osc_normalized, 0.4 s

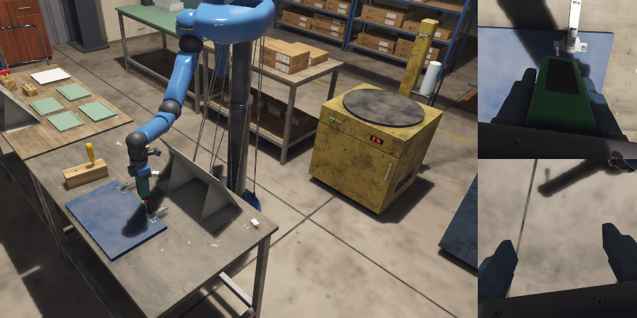R 185 -582 37, 0 0 -100, 0 100 0, 94. L 33 828 183, 0 1 -100, -82 58 0, 46. Base. Camera -661 1799 1166, 23 -78 -59, -95 -31 4

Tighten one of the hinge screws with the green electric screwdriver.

[0.000, 0.000, 0.000, 0.000, 0.000, 0.000, -1.00, 0.000, 0.000, -0.014, 0.000, 0.000, 0.000, 0.23, 0.000, 0.000, 0.000]
